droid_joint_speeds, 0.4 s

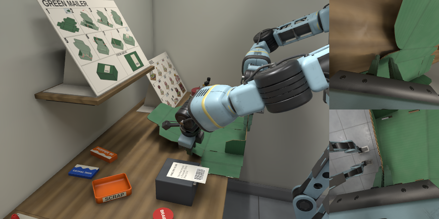R joints 75 27 -106 105 60 -59 -4, 338 -51 806, 3 21 -98, 100 0 3, 3. L joints 73 28 -97 59 108 -47 9, 532 149 789, 5 -47 -88, -18 -87 45, 26. Torso joints 514. Base. Camera 363 966 1286, 29 -88 -38, -95 -31 -2

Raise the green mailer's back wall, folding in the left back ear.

[0.00, 0.00, 0.00, 0.00, 0.00, 0.00, 0.00, 0.95, 0.33, -0.38, -0.34, -0.02, -0.28, -0.49, 0.89, 0.84, 0.000, 0.000, 0.000, 0.000]
